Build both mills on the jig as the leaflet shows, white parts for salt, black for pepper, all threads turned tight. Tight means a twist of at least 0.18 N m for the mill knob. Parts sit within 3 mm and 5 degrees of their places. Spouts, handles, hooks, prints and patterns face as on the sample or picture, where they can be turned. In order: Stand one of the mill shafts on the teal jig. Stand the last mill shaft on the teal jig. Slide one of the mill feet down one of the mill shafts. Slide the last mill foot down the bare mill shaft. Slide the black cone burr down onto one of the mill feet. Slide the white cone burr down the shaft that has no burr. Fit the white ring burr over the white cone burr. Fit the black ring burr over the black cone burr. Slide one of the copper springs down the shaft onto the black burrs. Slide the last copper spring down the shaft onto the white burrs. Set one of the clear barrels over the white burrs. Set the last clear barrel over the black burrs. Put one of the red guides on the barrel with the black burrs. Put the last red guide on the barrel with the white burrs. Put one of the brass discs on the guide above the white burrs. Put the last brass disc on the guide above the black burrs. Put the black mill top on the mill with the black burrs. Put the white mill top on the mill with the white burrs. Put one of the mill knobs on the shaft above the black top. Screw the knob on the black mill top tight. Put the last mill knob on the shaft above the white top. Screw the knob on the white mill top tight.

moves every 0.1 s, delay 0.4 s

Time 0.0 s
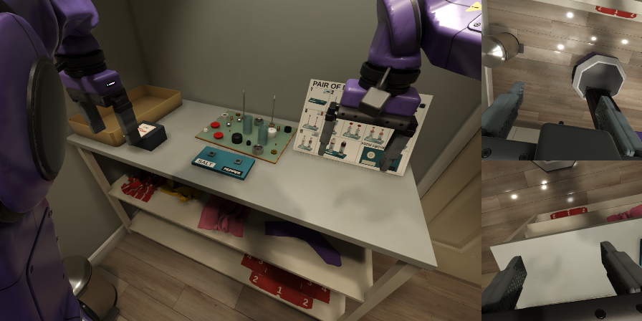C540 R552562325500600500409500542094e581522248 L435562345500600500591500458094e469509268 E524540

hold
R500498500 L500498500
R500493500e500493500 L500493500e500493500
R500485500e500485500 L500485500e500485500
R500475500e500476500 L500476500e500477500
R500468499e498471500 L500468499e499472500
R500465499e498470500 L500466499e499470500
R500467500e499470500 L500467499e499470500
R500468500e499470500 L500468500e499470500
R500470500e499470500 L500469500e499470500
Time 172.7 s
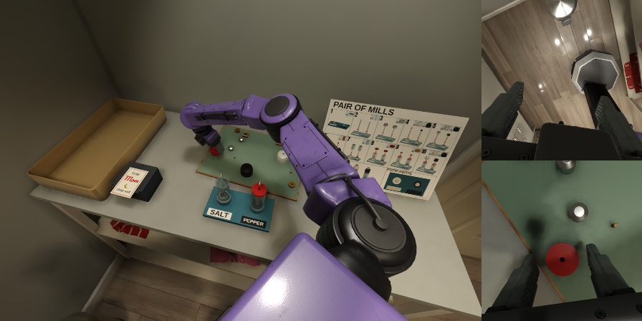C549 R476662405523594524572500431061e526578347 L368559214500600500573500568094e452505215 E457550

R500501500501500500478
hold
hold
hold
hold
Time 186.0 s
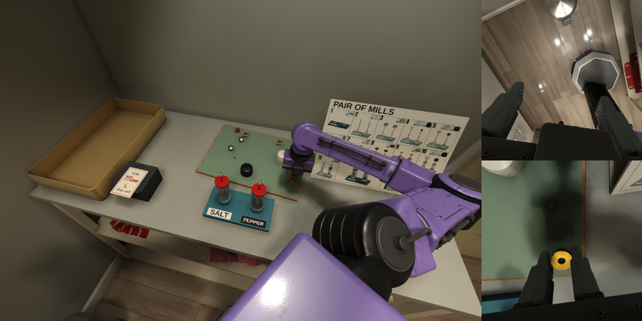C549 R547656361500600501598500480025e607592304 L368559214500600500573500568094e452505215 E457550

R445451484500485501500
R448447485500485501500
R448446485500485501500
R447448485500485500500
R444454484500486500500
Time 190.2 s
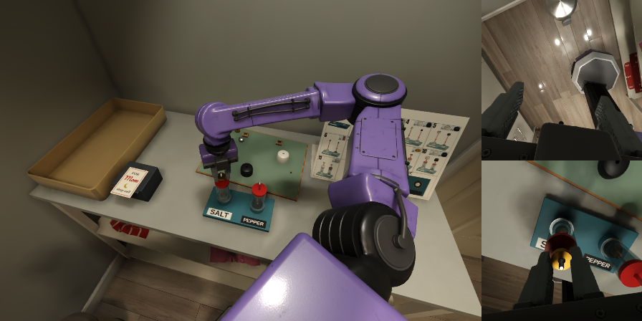C549 R487632345500600500596500528025e570563342 L368559214500600500573500568094e452505215 E457550

R500507500
R500507500
R500507500
hold
R500500500
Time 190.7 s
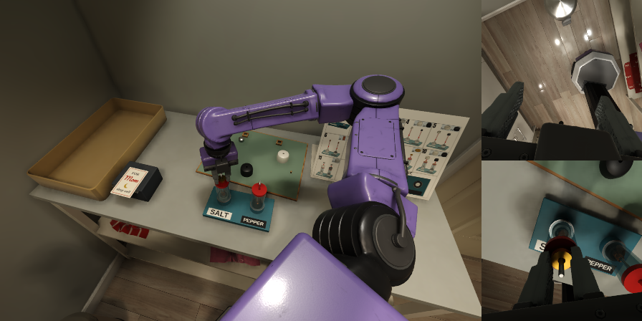C549 R487634345500600500596500528025e569564343 L368559214500600500573500568094e452505215 E457550

hold
hold
hold
hold
hold
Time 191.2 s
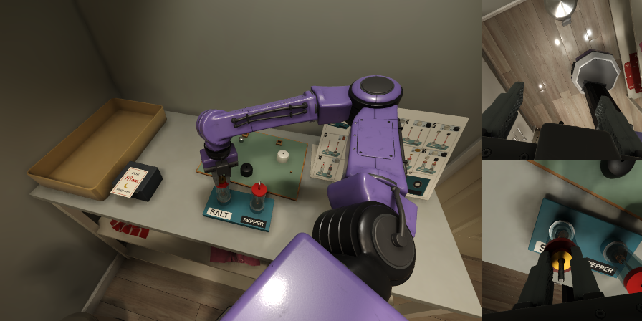C549 R487636345500600500596500528025e569564343 L368559214500600500573500568094e452505216 E457550

R500500500501500500516
hold
hold
hold
R500498499
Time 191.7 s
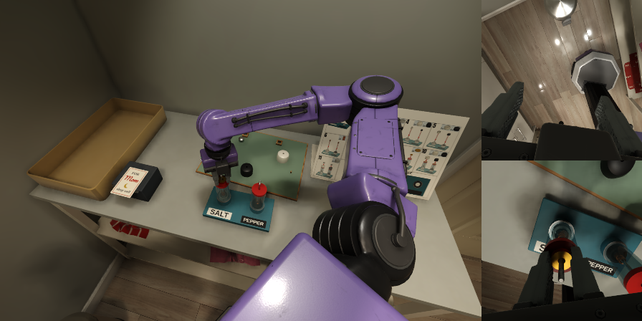C549 R487636345500600500596500528029e569564343 L368559214500600500573500568094e452505215 E457550

R501490499
R501479500
R501466500
R500457501
R501457506
R501464514501500501500
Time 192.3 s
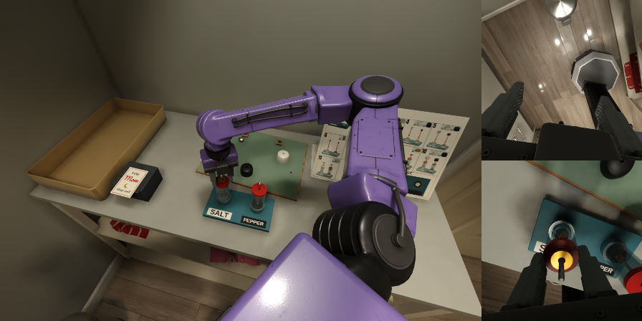C549 R487635345500600501596500528041e569564343 L368559214500600500573500568094e452505215 E457550

R503476530504500501500
R505488546506500502500
R507499560508500502500
R508508569509500502500
R509516573510500503500
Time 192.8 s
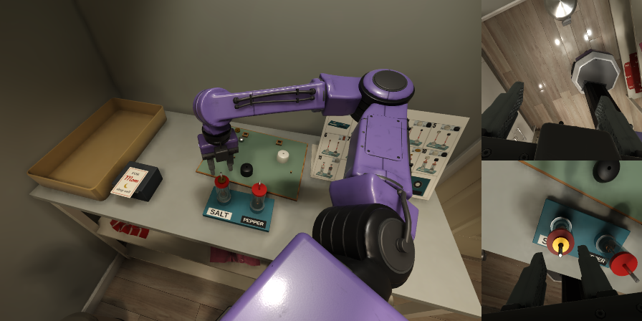C549 R487621347500600501596500528041e571560342 L368559214500600500573500568094e452505215 E457550

R508521574511500503500e499513503
R508527573512500503500
R508532572512500503500
R508536570513500504500
R508538569513499504500
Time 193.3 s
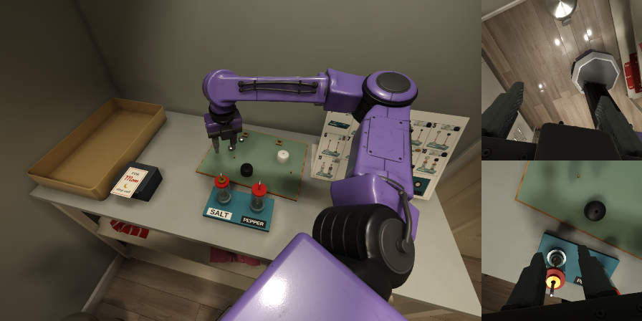C549 R489620367497599510596500528041e572561341 L368559214500600500573500568094e452505215 E457550

R508538568513499504500
R508537568513499504500
R508535569513500504500
R507533570512500504500
R507531571512500503500
